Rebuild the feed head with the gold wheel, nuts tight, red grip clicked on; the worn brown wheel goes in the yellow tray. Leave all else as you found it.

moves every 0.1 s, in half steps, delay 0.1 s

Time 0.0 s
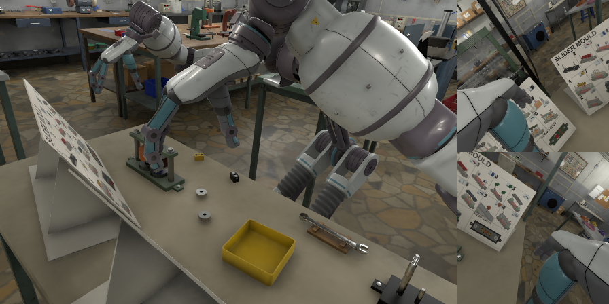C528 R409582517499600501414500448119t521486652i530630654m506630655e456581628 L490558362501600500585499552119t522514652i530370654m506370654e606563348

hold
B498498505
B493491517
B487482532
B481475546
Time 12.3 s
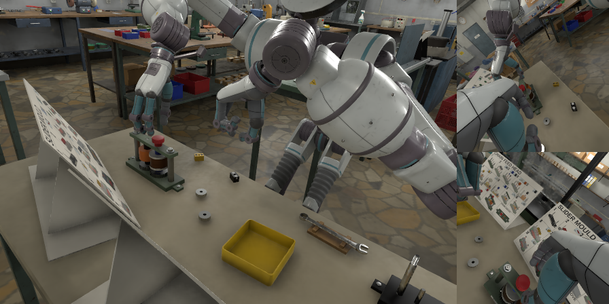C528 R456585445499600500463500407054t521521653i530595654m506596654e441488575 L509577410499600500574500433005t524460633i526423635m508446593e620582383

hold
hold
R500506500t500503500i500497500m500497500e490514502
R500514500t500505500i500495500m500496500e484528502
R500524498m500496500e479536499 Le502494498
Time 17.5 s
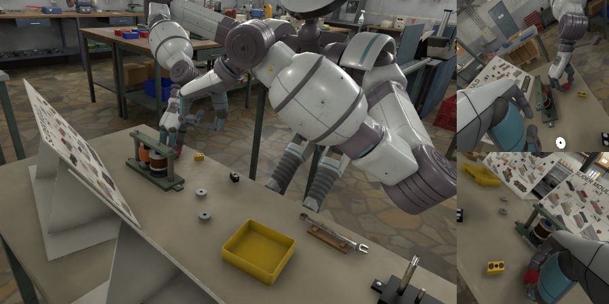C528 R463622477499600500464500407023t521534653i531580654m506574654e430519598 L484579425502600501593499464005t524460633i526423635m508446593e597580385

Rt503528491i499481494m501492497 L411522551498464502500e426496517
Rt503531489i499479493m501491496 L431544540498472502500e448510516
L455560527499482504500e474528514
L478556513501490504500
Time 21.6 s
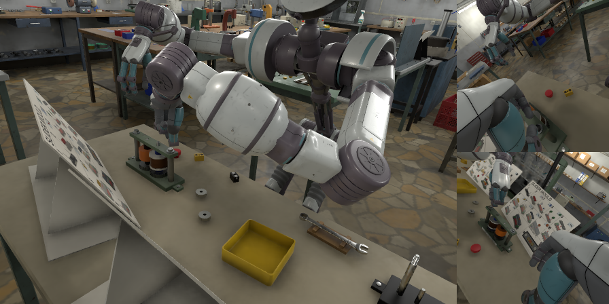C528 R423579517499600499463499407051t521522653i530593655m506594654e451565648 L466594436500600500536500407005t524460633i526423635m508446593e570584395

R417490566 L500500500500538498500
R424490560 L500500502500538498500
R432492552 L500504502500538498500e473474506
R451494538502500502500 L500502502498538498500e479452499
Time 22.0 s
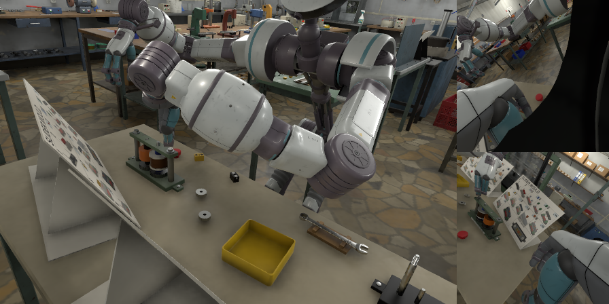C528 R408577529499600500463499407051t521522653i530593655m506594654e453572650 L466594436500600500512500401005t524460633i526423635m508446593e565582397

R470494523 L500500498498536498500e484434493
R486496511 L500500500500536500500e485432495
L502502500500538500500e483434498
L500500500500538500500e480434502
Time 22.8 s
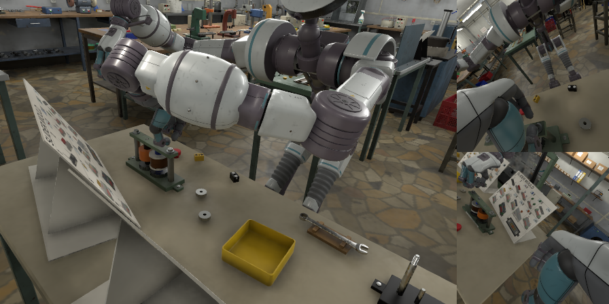C528 R400576535499600501463500407051t521522653i530593655m506594654e454573650 L466595436500600500454500411005t524460633i526423635m508446593e556553398

L500500500500536500500e475438516
L500500500500538500500e474434520
L500502500498538498500e476448522
L498498502498538500500e473450525
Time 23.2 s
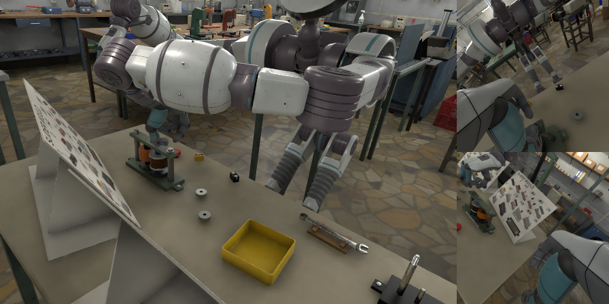C528 R400576535499600501463500407051t521522653i530593655m506594654e454573650 L467595436500600501434500425005t524460633i526423635m508446593e552544401

L500502502500538498500e478462521
R500500500e497506497 L500498500500538500500e479454523
Re500506500 L502506500500538498500e482468520
L498494500498538500500e481462523
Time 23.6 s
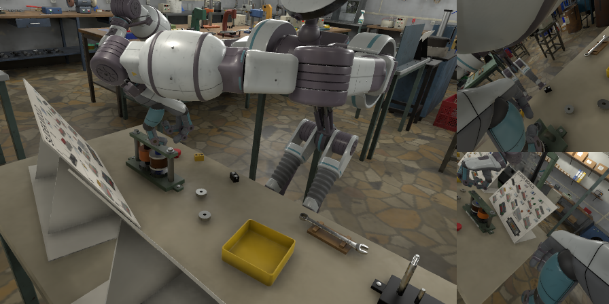C528 R400577535499600501463500407051t521522653i530593655m506594654e454574650 L467596436500600501415501447005t524460633i526423635m508446593e548535405

L500506502498536500500e484462522
L500512500498526500500
L500516500500516500500
L502526500500508498500
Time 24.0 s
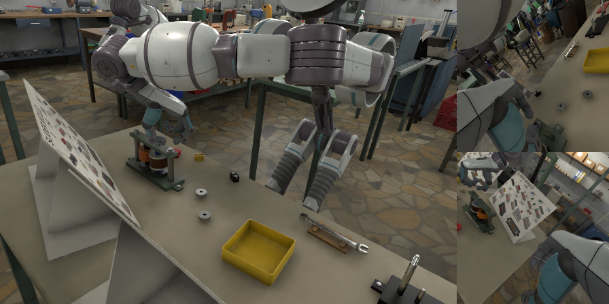C528 R400576535498600501463500407051t521522653i530593655m506594654e454573650 L466596436499600500405500470005t524460633i526423635m508446593e545527409

L500520498
L500512500
Le498494502
hold
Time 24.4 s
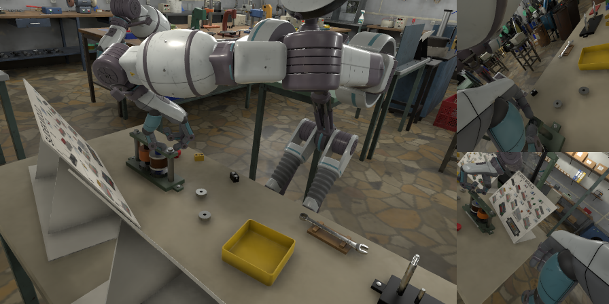C528 R400576535499600501463500407051t521522653i530593655m506594654e454573650 L467600436500600500404501473005t524460633i526423635m508446593e544530409

hold
hold
Re500498500 Le503518493
Le502534489
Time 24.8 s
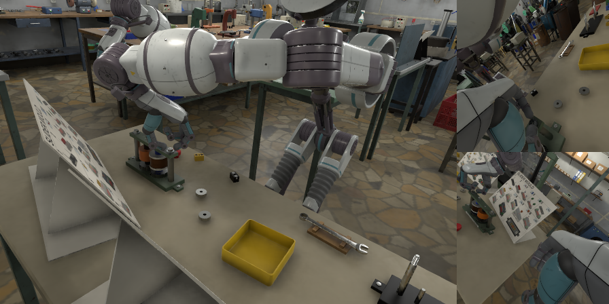C528 R400576535498600501463500407051t521522653i530593655m506594654e454574650 L467600436500600500404500473005t524460633i526423635m508446593e544529410

Le502534491
Lt500497500i501503500e503528493
Lt500495500i501505500
hold
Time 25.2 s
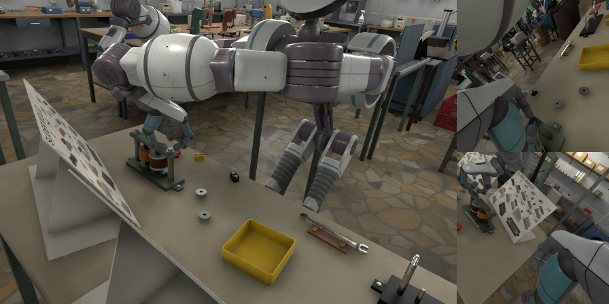C528 R400576535499600501463500407051t521522653i530593655m506594654e454573650 L467600436500600500404500473005t524460633i526424635m508446593e544536408

Lt500497500i500505500
L498500500t500497500i499500500
Lt500500499i500502499
Lt500495497i501506496m500500497
Lt501492495i502511494m500501496
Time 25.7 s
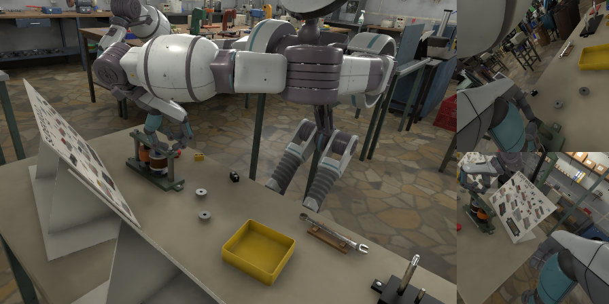C528 R400576535498600501463500407051t521522653i530593655m506594654e454573650 L467600436500600500404500473000t524455633i527427636m508446593e544536408

hold
Lt501490495i502512494m500500496
Lm500500496
Lt501489495i502513494m500500496
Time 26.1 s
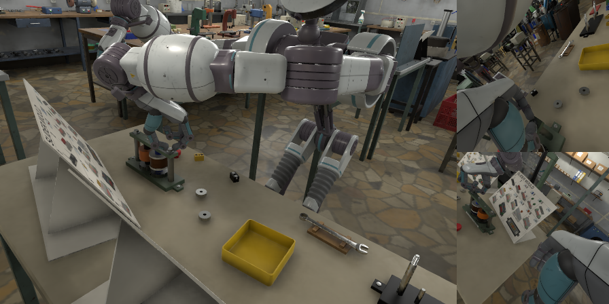C528 R400576535498600501463500407051t521522653i530593655m506594654e454573650 L467600436500600500404500473000t524455633i527427635m508446587e544536408

L498500500500484500500m500500496
L498504498500442502500t502488494i503514493m500500496e522506481
L495506497500406502500
L495508497500392500500m500499497e562512455
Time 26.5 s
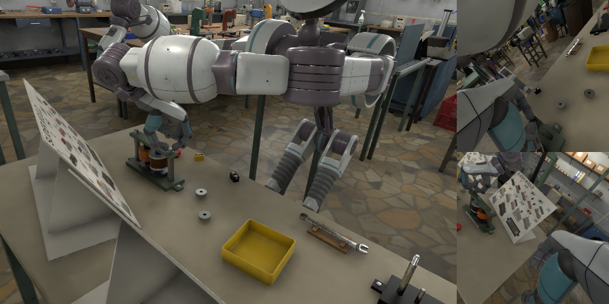C528 R400576535498600501463500407051t521522653i530593655m506594654e454573650 L467600436500600500410500456000t525455633i527427636m508446583e546537406

L497508495502390500500e576510448
L496508493502390502500e590500445
L496508493502390502500m500499498e598498445
L498508492503390503500e605484447
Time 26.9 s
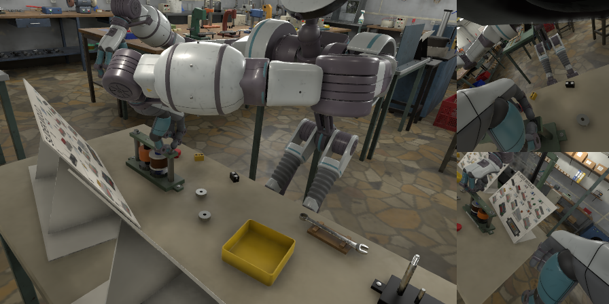C528 R400576535499600500463500407051t521522653i530593655m506594654e454573650 L466600436501600499468499405000t525455633i528428635m508445580e560537396

L498508492503392503500e607474457
L500506492503396503500e602456469
L501506494503402503500e588440482
L501506496501410504500
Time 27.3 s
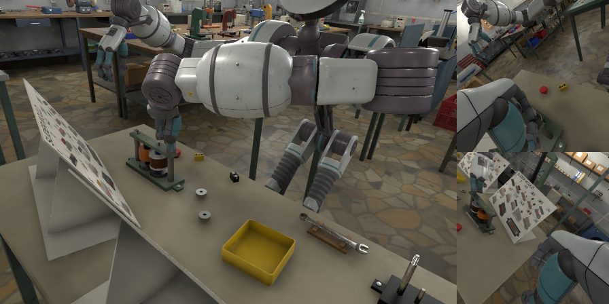C528 R400576535498600500463500407051t521522653i530593655m506594654e454573650 L466600435501600499553499415000t525455633i528428636m508444578e585526388

L501506496501418504500e548410512
L501506496501428504500
L501506496500436502500
L502506498500444502500e494400546
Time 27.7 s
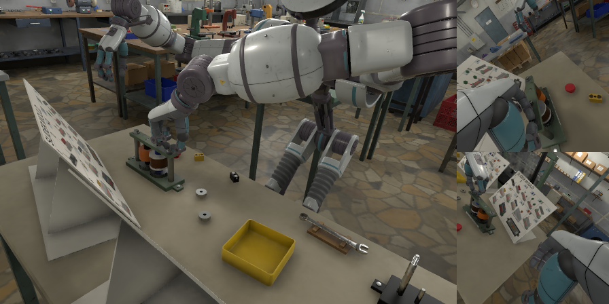C528 R400576535498600501463500407051t521522653i530593655m506594654e454573650 L466600434500600500590500457000t525456633i528428636m508444578e591505393

L502506498500450502500e487412550
L502504498500454502500e487436540
L500504498500456500500e490470521
L500504498500456500500e495508497
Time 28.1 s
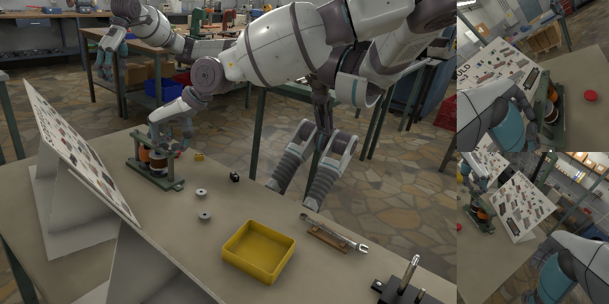C528 R400576535498600501463500407051t521522653i530593655m506594654e454573650 L467600434500600500600500492000t525456633i528428636m508444578e589492400

L500506500500452500500e499536480
L500504500498442500500e493558471
L500504500498432500500e477556479
L500504500500418500500
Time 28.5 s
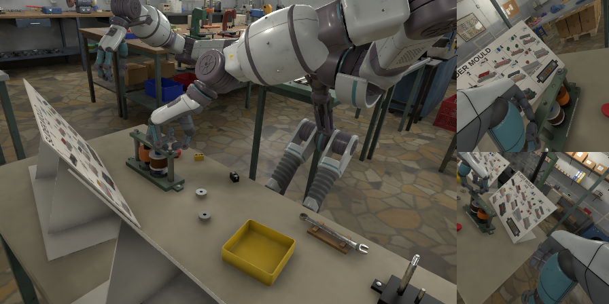C528 R400576535498600501463500407051t521522653i530593655m506594654e454573650 L467600434500600500595500530000t525456633i528428636m508444578e588501396

L500504502500408500500e429490531
L498504502498400500500e409476549
L497504505498394498500e395478561
L497504505498390498500
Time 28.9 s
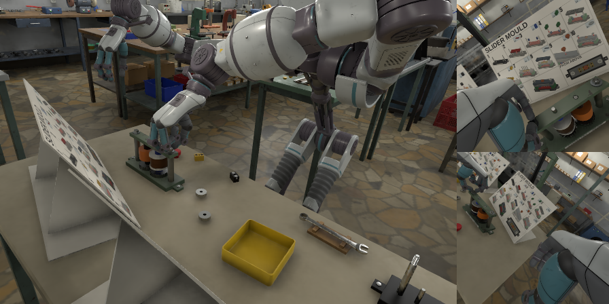C528 R400576535498600501463500407051t521522653i530593655m506594654e454573650 L468600435499600501555499584000t525456633i528429636m508444578e571499404

L495504503498390498500e400534539
L495504503500390498500
L495504503500392498500e415534542
L493506504499392496500e424514552
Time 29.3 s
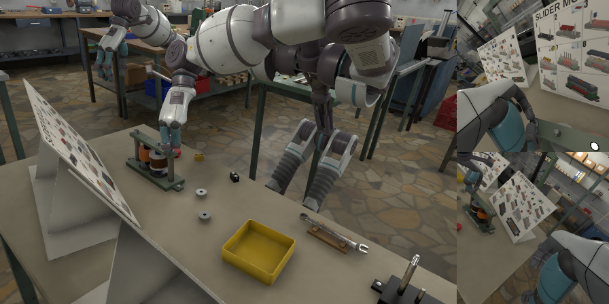C528 R400576535498600501463500407051t521522653i530593655m506594654e454573650 L468600435498600501487498599000t524456633i528428636m508444578e557504409

L493506504499396496500e433518546
L492504502499420496500e455524527
L494506499500446498500e470506523
L494508501502456498500e472452558
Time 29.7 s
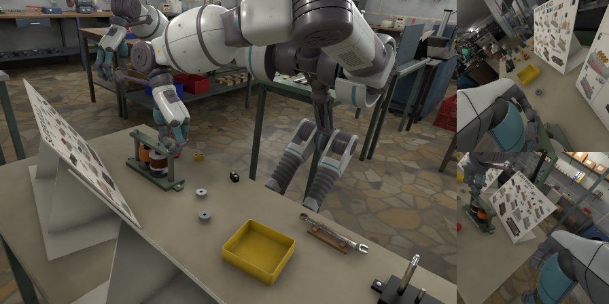C528 R400576535498600501463500407051t521522653i530593655m506594654e454573650 L468600436499600500426499567000t524455633i528428636m508444578e545507417

L496508501502458498500e464412596
L494506499500460500500e465414606
L495506497500474500500e476450573
L495506497500490500500
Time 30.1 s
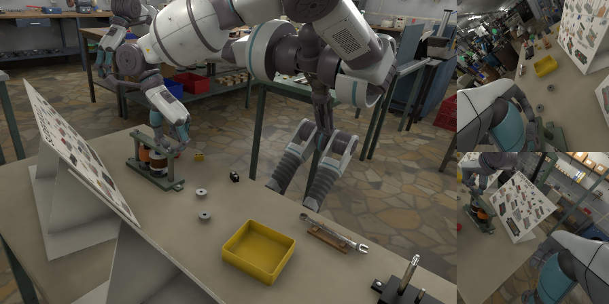C528 R400576536498600501463500407051t521522653i530593655m506594654e454573650 L467600436500600500408500538000t524455633i528428636m508444578e538491436

L495506497500498500500
hold
Lt501490495i501511494
L498504498t500496498i500505498
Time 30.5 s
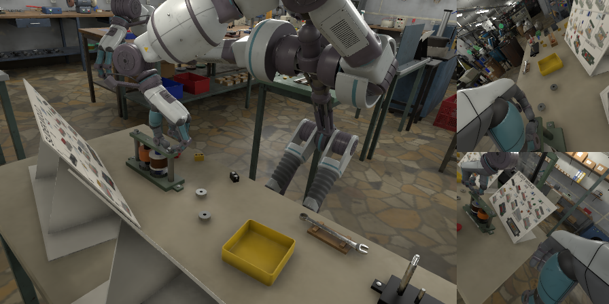C528 R401576535498600501463500407051t521522653i530593655m506594654e454573650 L467600436499600500407499537000t524455633i528428636m508444578e538491437

L502502500502504498500t500501500i501500500
L504504499502540498500i501499500e518516461
L504504499500584498500t500501500e542540415
L503502497500606500500t500502500i499498500e557548399
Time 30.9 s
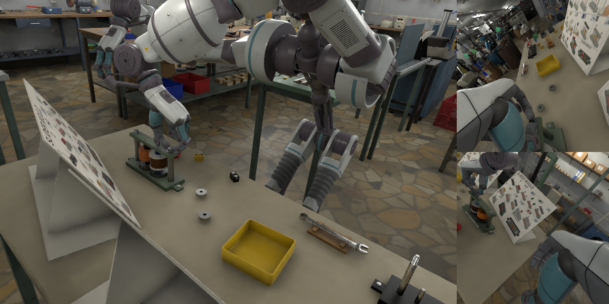C528 R400576535499600501463500407051t521522653i530593655m506594654e454573650 L468600436501600500412500547000t524456633i528427636m508444578e539492434

L503500495500610502500t500503500i499497500e565544405
L502500498500610502500t500504500i499496500e574538411
L500500498500612502500i500498500e583534415
L500498498500612502500t500501500m500501505
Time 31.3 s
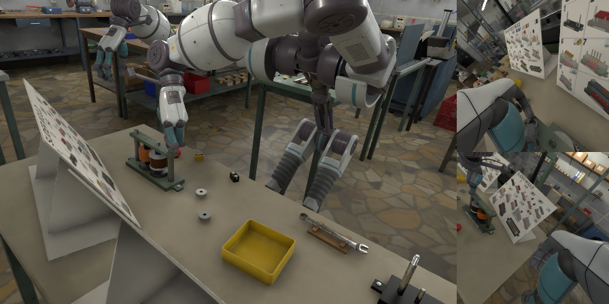C528 R400576535499600500463500407051t521522653i530593655m506594654e454573650 L468600436501600501481500598006t524459633i527423636m508444578e557503410

L502498498500610502500m500502509e600508434
L502498498500610502500i499500500m500501510e605508439
L501500496502610502500m500500508e611520438
L499500496503604503500t500500501m500500505e604528444
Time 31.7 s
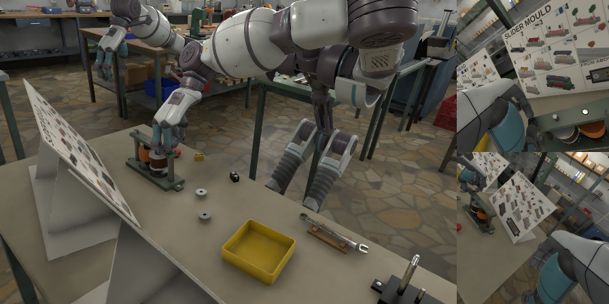C528 R400576535499600500463500407051t521522653i530593655m506594654e454574650 L468600435502600499559499581005t524460633i527423636m508446588e576505398

L499500496503598503500m500500503
L500498498503588503500m500500502e574530465
L497498497503578503500
L498498498502570502500
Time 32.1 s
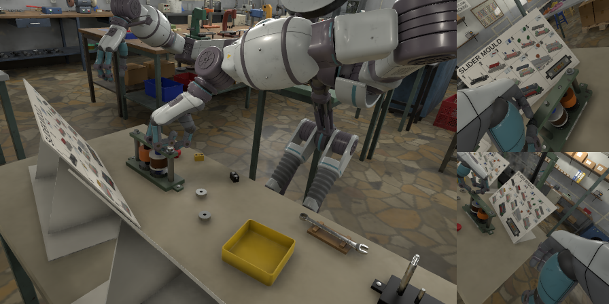C528 R400576535499600501463500407051t521522653i530593655m506594654e454574650 L468600435501600499597499526005t524460633i526423636m508446592e591510391

L498500498504564501500e525526484
L498500498504562501500
L497498497502560502500e511564477
L497500497502560500500
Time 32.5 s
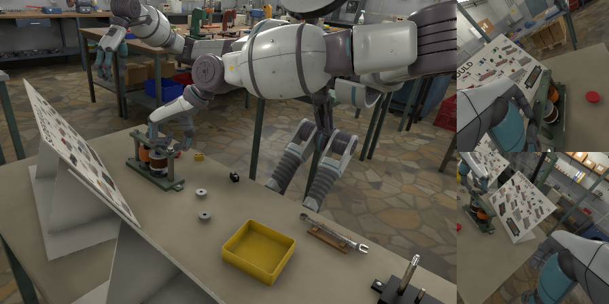C528 R400576535498600501463500407051t521522653i530593655m506594654e454573650 L467600435500600499599500484005t524460634i526423636m508446592e594515388

L498502498502564500500
L498502500502568500500
L498502500502570500500
L496500501502578498500e446568504
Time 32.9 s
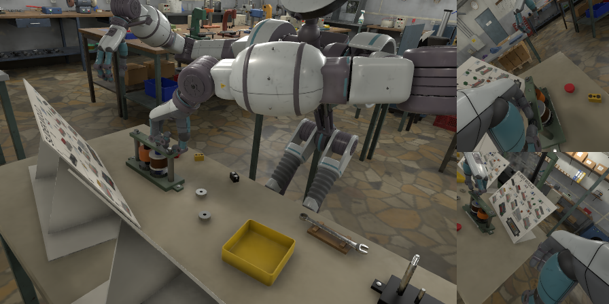C528 R400576535498600501463500407051t521522653i530593655m506594654e454573650 L467600435500600499581500441005t524460634i526423636m508446592e593532384

L497500503502590498500e425556515
L497500503502598498500e410540527
L497500505500606498500
L497500505499610496500e386520549
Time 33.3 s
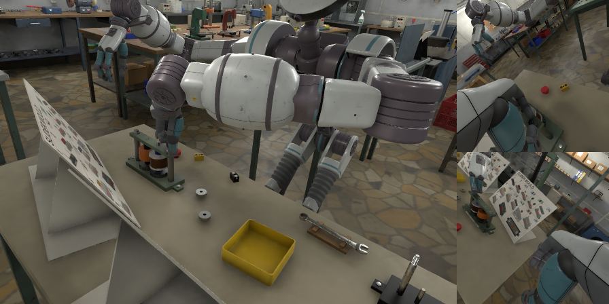C528 R400576535498600501463500407051t521522653i530593655m506594654e454572650 L466600435499600500521500402005t524460634i526423636m508446592e574545389

L499506506499612494500e388508556
L499498504497612497500
L499496506497612497500e407474560
L503502505497586495500e431458548
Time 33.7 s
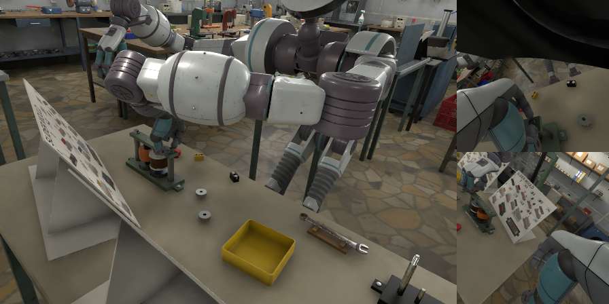C528 R400576535498600501463500407051t521522653i530593655m506594654e454573650 L466600436498600501443500418005t524460634i526423636m508446592e553546400

L500496502497542497500
L500496498498512498500
L502502498
hold
